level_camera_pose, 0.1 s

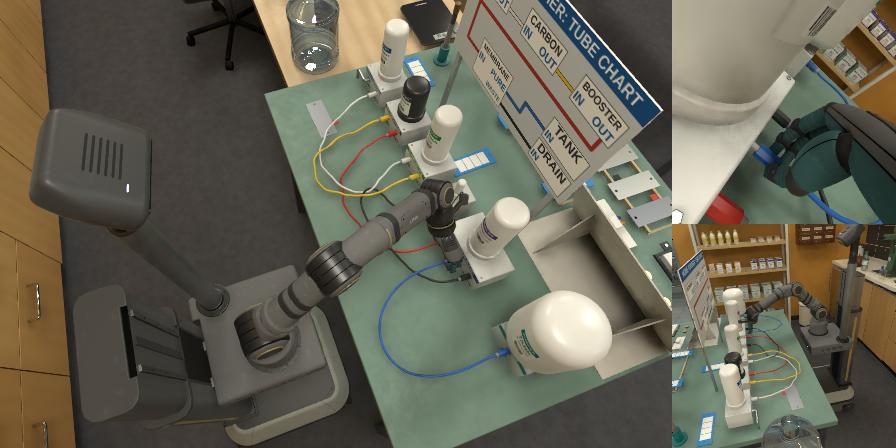R 290 997 354, 10 99 3, 32 0 -95, 8, tips 13 31 103, 20 52 105, 4 50 105. Base. Camera 1043, 0 91 41, 100 0 0
R572749338510599503532500405008t500500500i500500500m500500500 B500500500

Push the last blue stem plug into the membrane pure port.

R574749339510599503532500405000t502520491i498488496m500491496
